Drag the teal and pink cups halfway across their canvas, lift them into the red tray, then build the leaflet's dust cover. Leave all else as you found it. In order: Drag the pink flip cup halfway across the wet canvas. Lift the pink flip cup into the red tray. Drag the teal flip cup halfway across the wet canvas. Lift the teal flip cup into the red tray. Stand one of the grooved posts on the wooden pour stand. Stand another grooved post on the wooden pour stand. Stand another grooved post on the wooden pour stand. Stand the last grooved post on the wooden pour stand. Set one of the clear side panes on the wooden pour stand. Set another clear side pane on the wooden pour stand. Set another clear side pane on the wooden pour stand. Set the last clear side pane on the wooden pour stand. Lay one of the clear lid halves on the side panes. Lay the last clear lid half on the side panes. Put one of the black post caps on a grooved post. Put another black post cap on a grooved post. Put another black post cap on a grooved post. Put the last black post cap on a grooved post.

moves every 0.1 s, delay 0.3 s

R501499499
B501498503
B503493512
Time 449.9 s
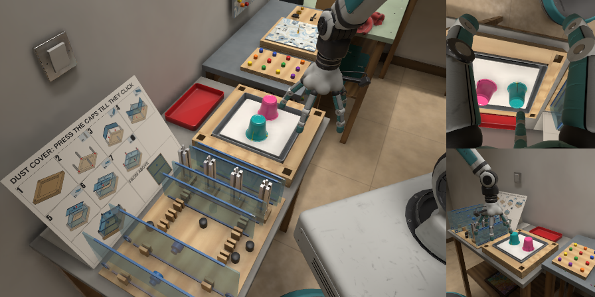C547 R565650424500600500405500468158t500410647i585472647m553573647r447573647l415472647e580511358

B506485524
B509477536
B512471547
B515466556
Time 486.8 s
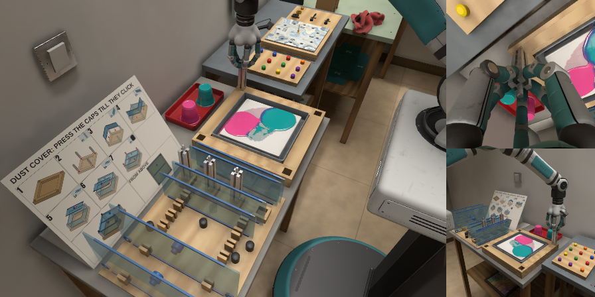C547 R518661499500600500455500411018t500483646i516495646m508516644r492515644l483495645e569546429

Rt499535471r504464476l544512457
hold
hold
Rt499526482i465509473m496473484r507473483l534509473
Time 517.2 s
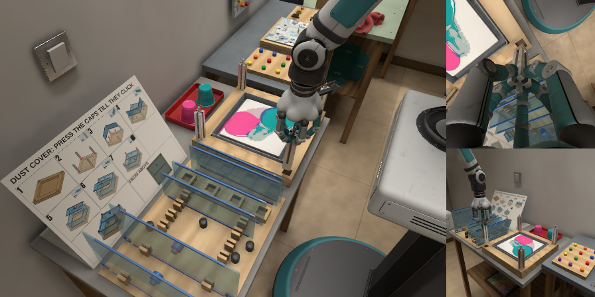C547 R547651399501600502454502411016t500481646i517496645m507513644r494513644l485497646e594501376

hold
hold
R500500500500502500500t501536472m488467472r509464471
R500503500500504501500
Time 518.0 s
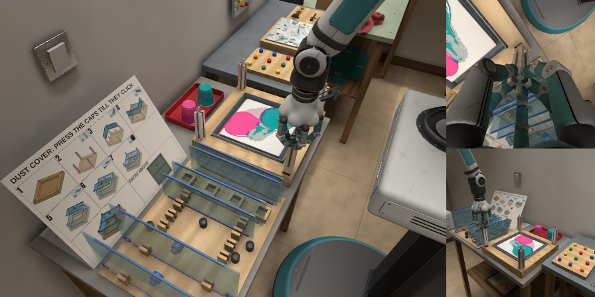C547 R547654399501600503450503414016t500481646i517496645m507513644r494513644l485497646e591502377

R501505500
R501505500
R501505500t501536471m490467473r506464473l545504456
R501505501
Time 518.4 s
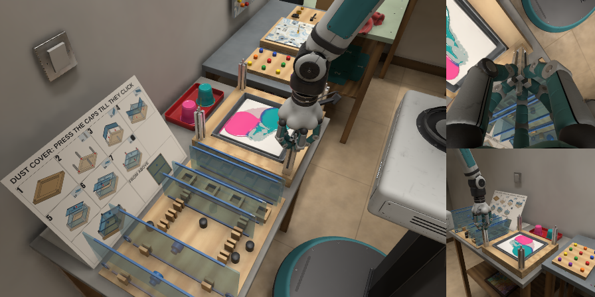C547 R547657399500600503449503414016t500481646i517496645m507513644r494513644l485497646e589503378

R501505501
R501505501t501537471m491467474r505464473
R501505500
R501505500
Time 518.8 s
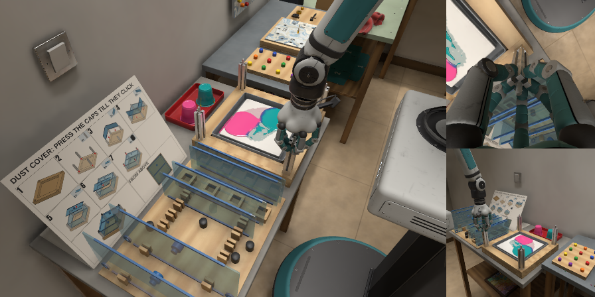C547 R547659399500600503449503414016t500481646i517495645m507512644r494513644l485496646e586504379

R501505500t501537471m492467475r504464474
R502505500
R501504500
hold
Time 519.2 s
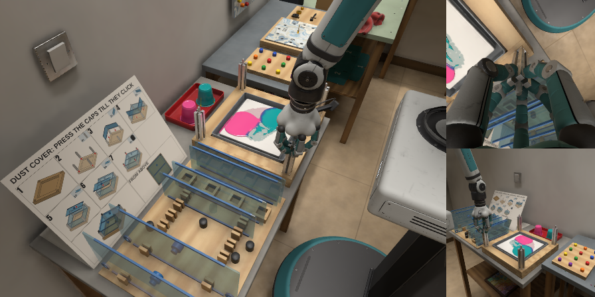C547 R547662399500600503449503414016t500481646i517495645m507512644r493513644l485496646e583505380

R501500501
Rt501537470i459511461m493467475r504464475l546504455
hold
Rt501526483i470508478m495476485r507475484l534505474
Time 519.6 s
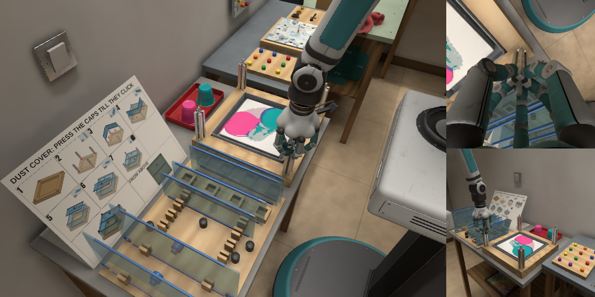C547 R547663399500600503449503414016t500480646i517495645m507512644r493513644l485496646e582506381

R502499500t500507497i492502496m499494497r501494497l509501495
Rt500499500i500501500m500501500r499500500l500499500
Ri500500499r499500500
R501499501t500500499i500500499m500500499r499500499l500500499
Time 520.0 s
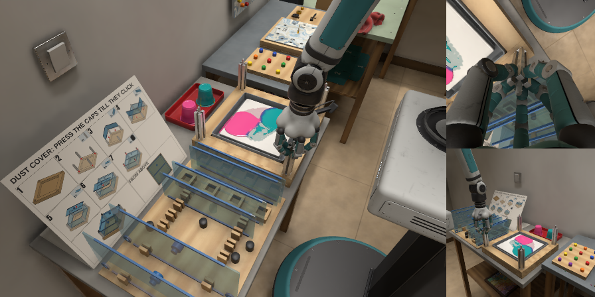C547 R547663399500600503449503414017t500480647i518495645m508513644r493513645l485496646e582506381

R501496501t500500499i500500499m501500499r499500499l500500499
R501491500500501500500t500498499i502499499m503502499r498502499l498499499
R500483500500502500500t500496499i505497500m506506501r494506501l493496499
R499478500499504501500t500495500i506497501m506506502r493506502l491495500
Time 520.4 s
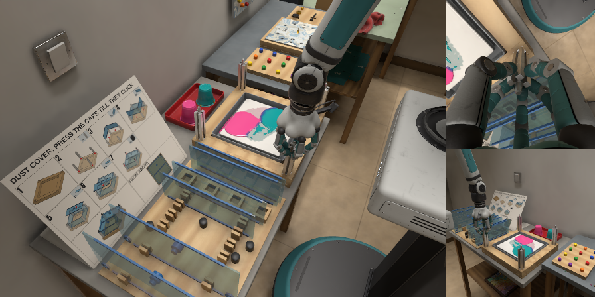C547 R547662399500600503449503414022t500477647i520495645m508515644r492515644l482496646e583506381

R498477500498508501500t500498501i504498502r495504502l494497501
R497479500498511501500i501499501l498499501
R495483501497515502500t500501500m501501501
R494488501497517502500t500501500r499500500
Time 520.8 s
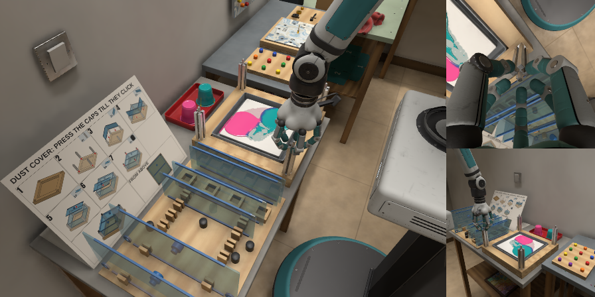C547 R547654399500600502443501418035t500472646i525492646m514520645r486520646l475492646e591502377

R494490500496518501500
R493490500496518501500
R494490500496519501500
R494490500496519501500
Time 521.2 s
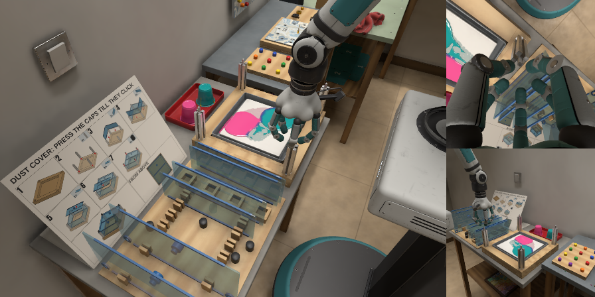C547 R543648398497600497423496436036t500474647i525492646m515521646r485521646l475492647e596501375

R494490500496518501500
R494491500496518501500
R494492500495518501500
R493494501495518500500
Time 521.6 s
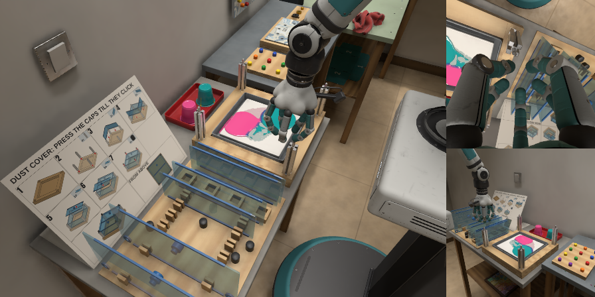C547 R540644398495600493410492457036t500474647i525492646m515521646r485521646l475492647e598500375

R494496501495518500500
R494499500495518500500
R494500500495518500500
R494501500495518499500
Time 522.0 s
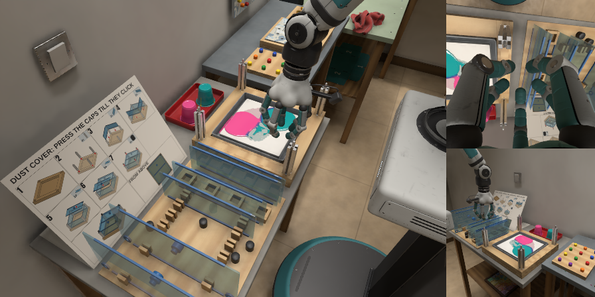C547 R537642398492599487401490486036t500474647i525492646m515521646r485521646l475492647e598500375

R494501500495518499500
R494502500495518499500
R494501500495518499500
R494501500494517498500
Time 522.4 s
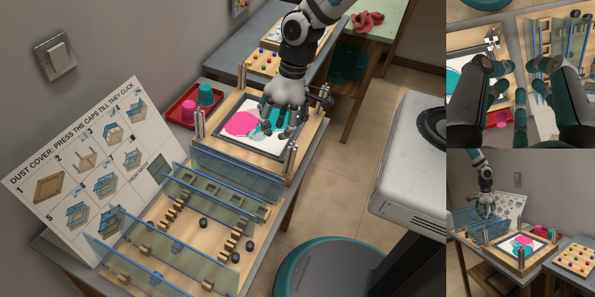C547 R534642398489598483401491510036t500474647i525492646m515521646r485521646l475492647e596501377

R494501500494517498500
R494502500494518498500
R494501500494518498500
R494501500494517498500
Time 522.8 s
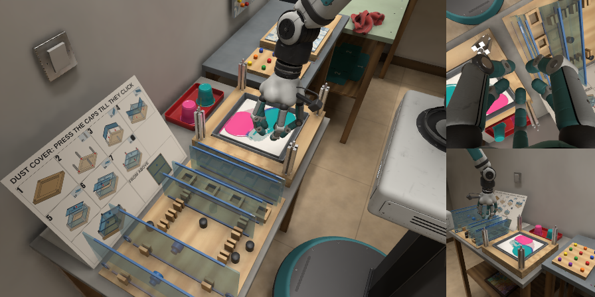C547 R531643397487597478408496539036t500474647i525492646m515521646r485521646l475492647e593502379

R494501500494517498500
R494501500494517497500
R494501500494517497500
R494501500494517497500
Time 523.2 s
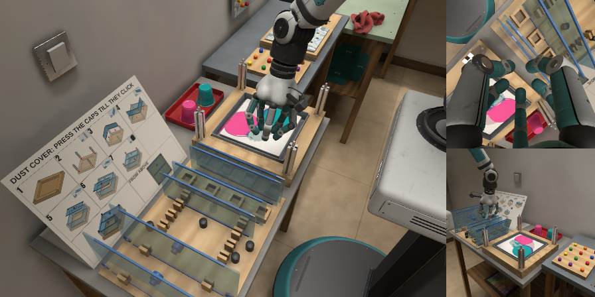C547 R528644397484595474420503559036t500474647i525492646m515521646r485521646l475492647e590503381

R494502500493517496500
R494501500493517496500
R494501500493517496500
R494501500493517496500
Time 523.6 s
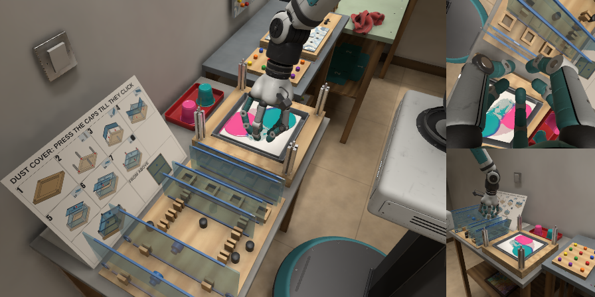C547 R525645397482594469438514577036t500474647i525492646m515521646r485521646l475492647e587505384

R494502500493517496500
R494503500493517496500
R495505500493517495500
R495508500493516495500
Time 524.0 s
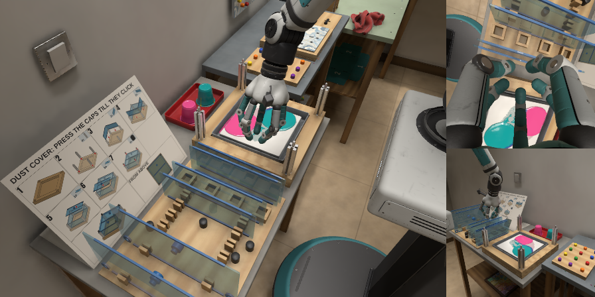C547 R521646397480591465460525588036t500474647i525492646m515521646r485521646l475492647e584506386

R494510500493516495500
R493511500493516495500
R494512500492516495500
R495513500492516495500
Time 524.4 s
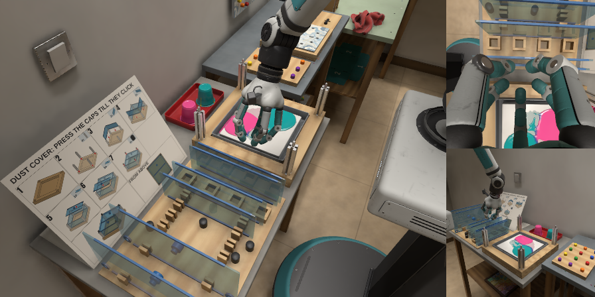C547 R518650396477589460488538592036t500474647i525492646m515521646r485521646l475492647e580509390

R494512500492516494500
R494512499492516494500
R494512499492516494500
R495512500492515494500
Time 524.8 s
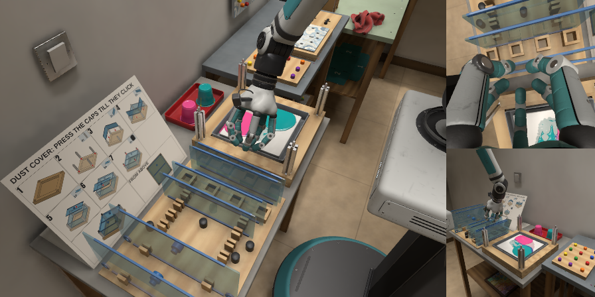C547 R515655396475586456510548587036t500474647i525492646m515521646r485521646l475492647e574514394

R495511500493513494500
R496509500494511495500
R498505500496508497500
R499503500498504498500
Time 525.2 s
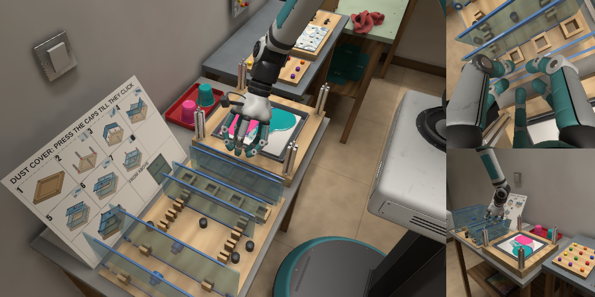C547 R512660396473583452533555577036t500474647i525492646m515521646r485521646l475492647e569518398

R501501500499502499500
hold
hold
hold
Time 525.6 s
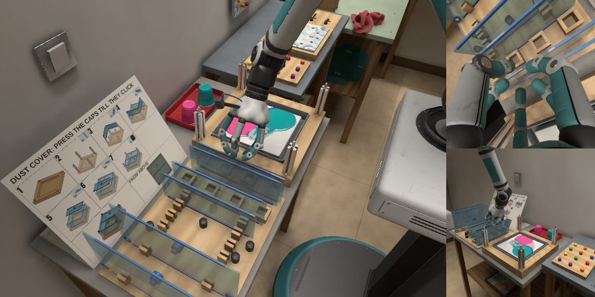C547 R511662395473582450541557571036t500474647i525492646m515521646r485521646l475492647e567520399

Rt500510500i502500500m498497500r502498500l498499500
hold
hold
hold
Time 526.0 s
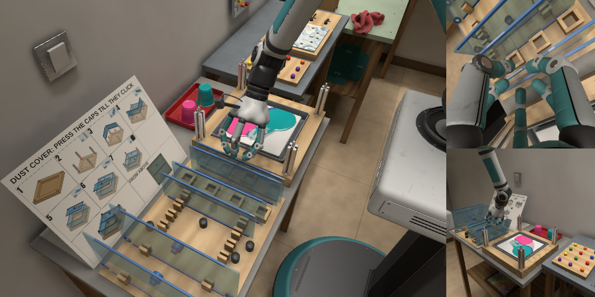C547 R511662396472582450541557571033t500476647i525492646m514521646r485520646l475492647e568520399

hold
hold
hold
hold
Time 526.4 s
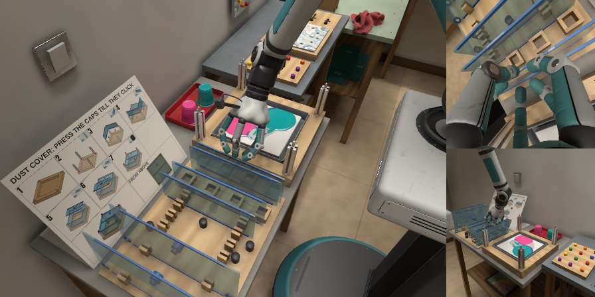C547 R511662396472582450541557571025t500484647i526492646m513518646r487519646l473491647e568520399

hold
R501502501
R502506501
R502508501
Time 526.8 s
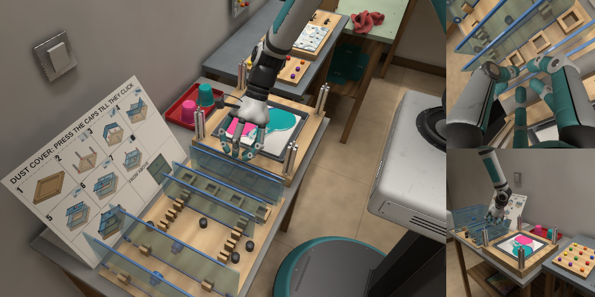C547 R511662396472582450541557571025t500484647i526492646m513518646r487519646l473491647e568520399

R502508501
R502507500
R502505500
R501503500
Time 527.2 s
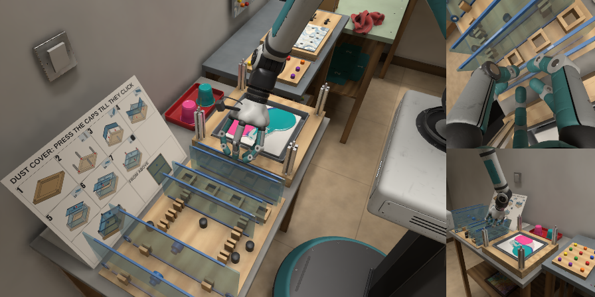C547 R511665396472582450541557571025t500484647i526492646m513518646r487519646l473491647e566522401

R501502500
R502501501
hold
R503499503
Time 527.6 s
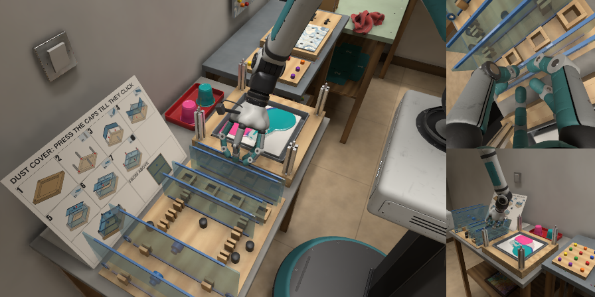C547 R511667396472582450541557571025t500484647i526492646m513518646r487519646l473491647e565524402

R503499504
R504499505
R504499504
R504499505
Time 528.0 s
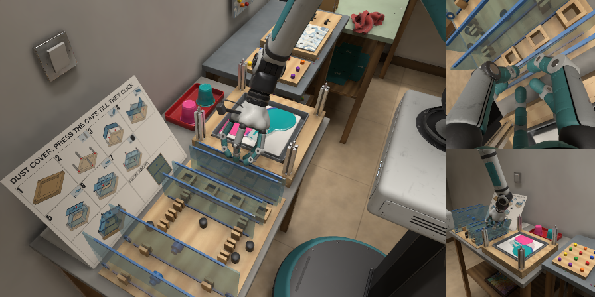C547 R512667397472582450541557571025t500484647i527492646m513518646r487519646l473491647e565524402

R505500506
R506501508
R506501508
R506500509
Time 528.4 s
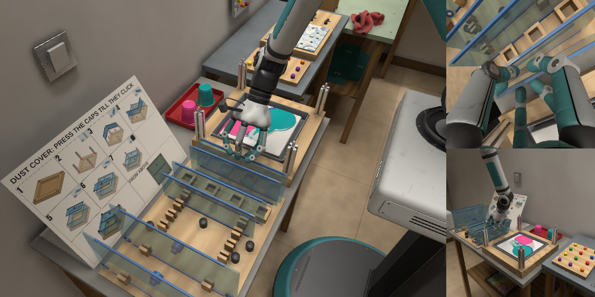C547 R514668400472582450541557571025t500484647i527492646m513518646r487519646l473491647e566524404

R506500508
R505501507
R504501506
hold
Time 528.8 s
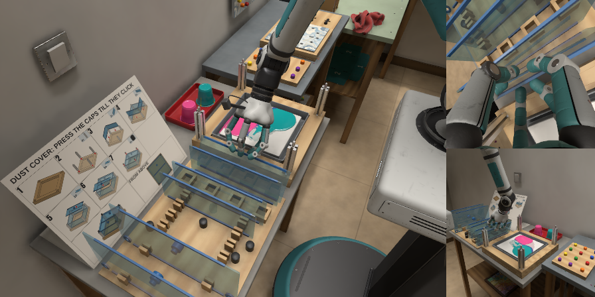C547 R516668403472582450541557571025t500484647i527492646m513518646r487519646l473491647e567525406

hold
hold
hold
hold
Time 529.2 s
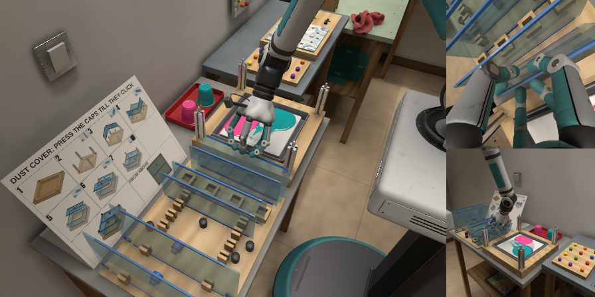C547 R516669404472582450541557571025t500484647i527492646m513518646r487519646l473491647e567525407

R500499499
hold
hold
hold
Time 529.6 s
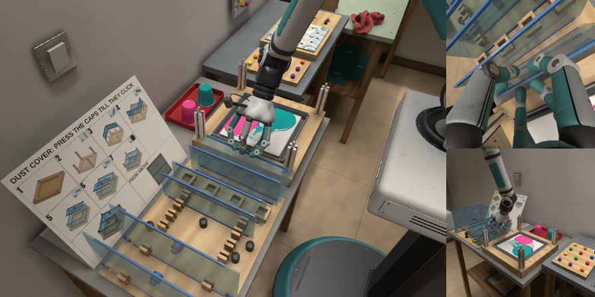C547 R516669404472582450541557571025t500484647i527492646m513518646r487519646l473491647e567525407

R501500499504500499500
R500502498507499497500
R499504495510499494500
R499505494512500493500
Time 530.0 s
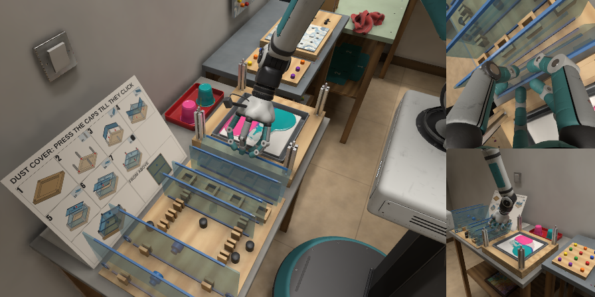C547 R516669404473584453542554573025t500484647i527492646m513518646r487519646l473491647e567524406

R498505494514500493500
R498504496513500493500
R498504496511500494500
R499503497509500495500
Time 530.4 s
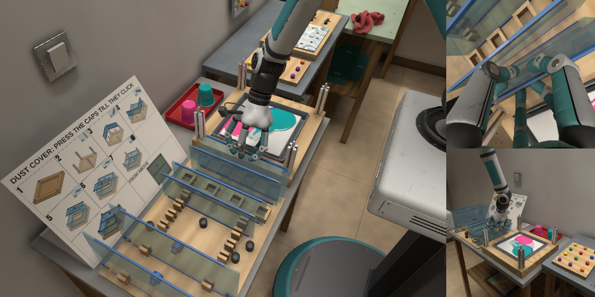C547 R515671403481592467545538580025t500484647i527492646m513518646r487519646l473491647e565522399

R500501498505500497500
R501500500502500499500
hold
hold
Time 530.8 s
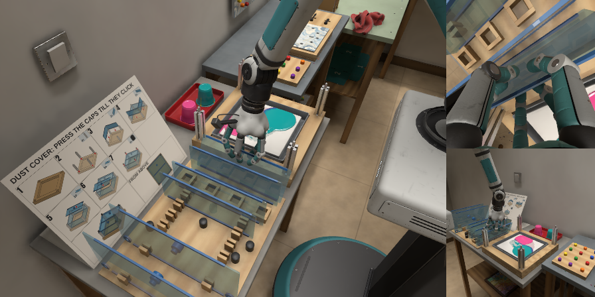C547 R515673401488597479548524585025t500484647i527492646m513518646r487519646l473491647e563521393

Rt500508500i499500500m495492500r505492500l502501500
Rm494491499
Rm493490497r506491498
Rm492489494r508489495
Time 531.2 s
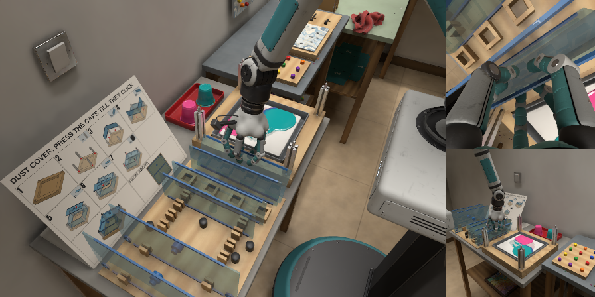C547 R515673402489597479548524585022t500486647i526492646m512517647r488517647l474491647e563521393

Rm492488494r508489494
Rm492489493r509489494
Rt500502499i499502501m491489493r510489493l500502500
Rt500504498i498504501l499504500
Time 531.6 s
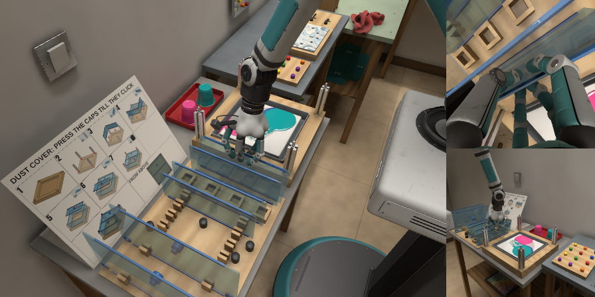C547 R515673402489597479548524585003t500490647i526490646m506507645r493507645l475490647e563521393

R501499500t500507496i498507500m490490492l499507499
Rt500508495i498508499r509492492l499509499
Rt500510494i498510498l499510499
hold
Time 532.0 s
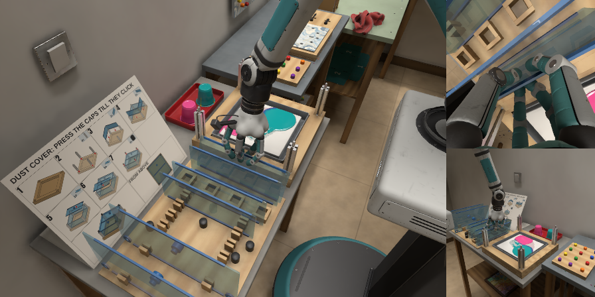C547 R515673402488597479548524585002t500491647i525490648m506506645r494506646l475490647e563521393

R502499500
R502496501
R502492502
R503482503
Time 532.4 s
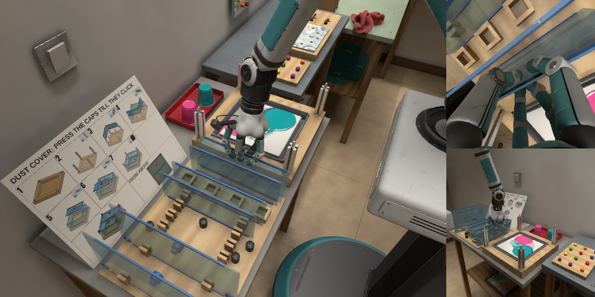C547 R515673402488597479548524585002t500492646i525492647m505508646r493508646l474492647e563521393

R504473504
R504461505
R504453506
R504447506
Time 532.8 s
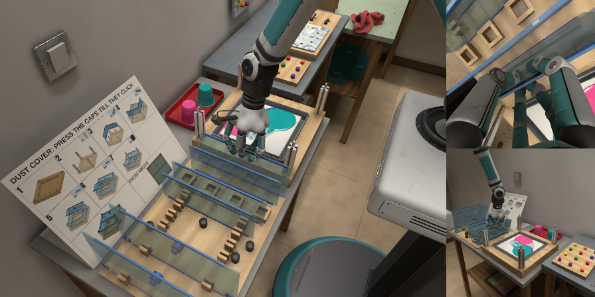C547 R515666403488597479548524585002t500492646i525492647m505508646r493508646l474493647e568517392

R503446507500499500500
R502449510501496500500
R500455513501493501500
R498462517502489501500
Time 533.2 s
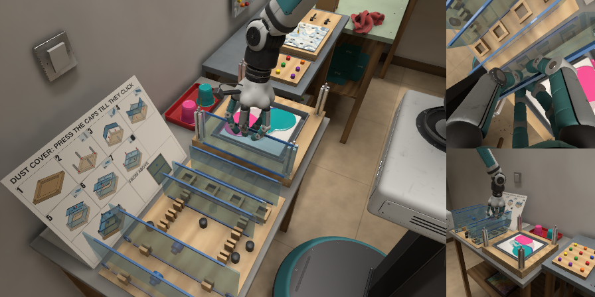C547 R517645405488597479547524585002t500492646i525492647m505508646r493508646l474493647e582507385

R495468522503485501500
R494473524504483501500
R494475525504482502500
R494479525504481502500
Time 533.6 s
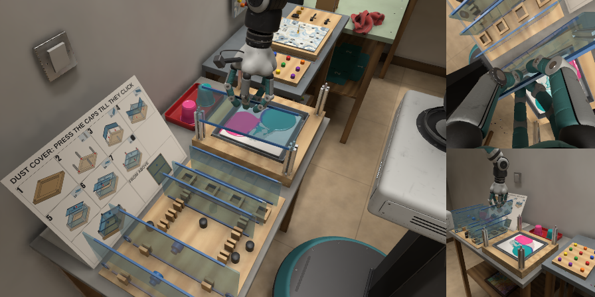C547 R515629412490598481533521592002t500492646i525492647m505508646r493508646l474493647e589503382

R494484526504481502500
R494490525504481501500
R494494525504481501500
R494496525504482501500
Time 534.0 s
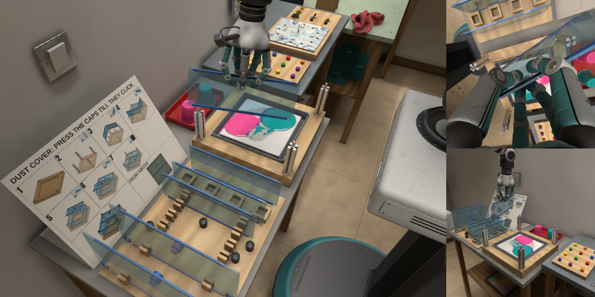C547 R512620423492598484506516598002t500492646i525492647m505508646r493508646l474493647e589504384

R495496525504482501500
R494496525504481501500
R494496525504481501500
R494496525503481501500
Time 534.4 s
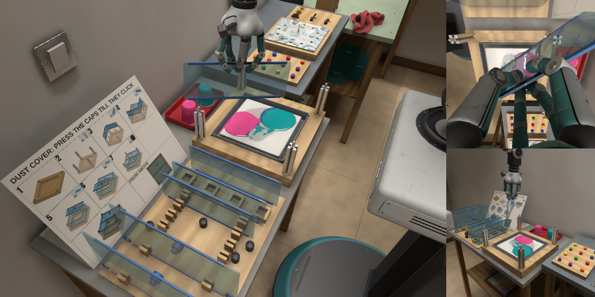C547 R509618435495599488475510596002t500492646i525492647m505508646r493508646l474493647e585507388

R494496525503482500500
R494499525503482500500
R494501524503481500500
R495505524503481500500
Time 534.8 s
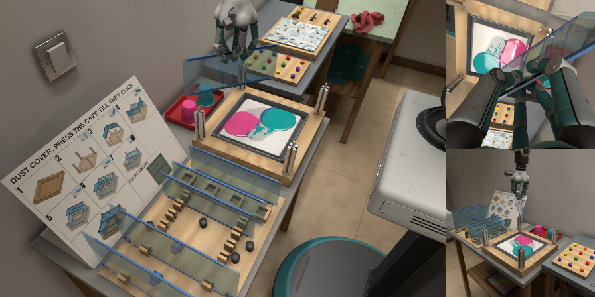C547 R506617446498600492450506586002t500492646i525492647m505508646r493508646l474493647e580510393

R494509525503481500500
R494514525503481500500
R494517524503482499500
R495517522503484499500
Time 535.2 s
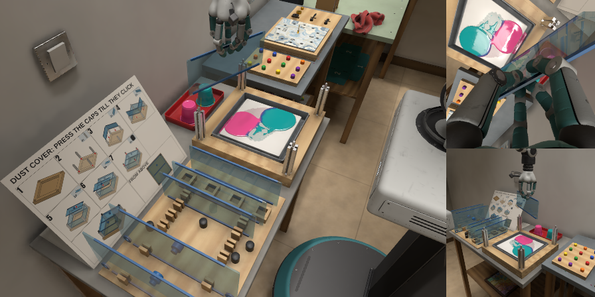C547 R503620455499600495430503571002t500492646i525492647m505508646r493508646l474493647e575515399

R496515519502486499500
R498510513502489500500
R499505508501493500500
hold
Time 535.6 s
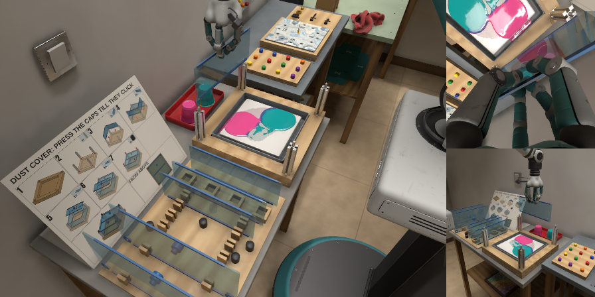C547 R500628466502600498414503550002t500492646i525492647m505508646r493508646l474493647e570522405

hold
R501499499
hold
hold
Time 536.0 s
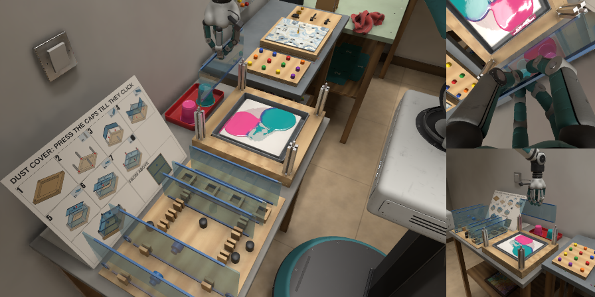C547 R500629467502600499412502547002t500492646i525492647m505508646r493508646l474493647e569523407

R501501499500500501500
R501504499
R502507499500501501500
R501510499
